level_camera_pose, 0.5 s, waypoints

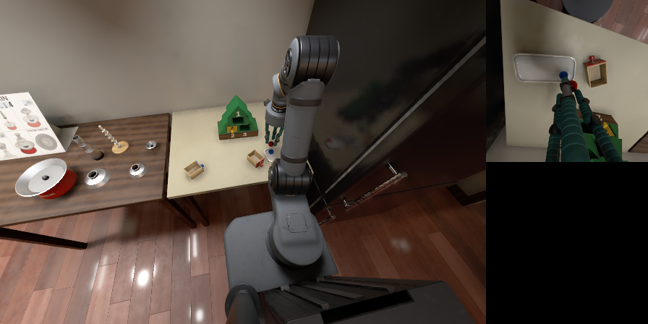R 142 635 537, 0 100 0, -38 0 -93, 32. Camera 1541, 0 84 54, 100 0 0
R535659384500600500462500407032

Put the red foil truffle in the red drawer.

R517658376501600500460500408031
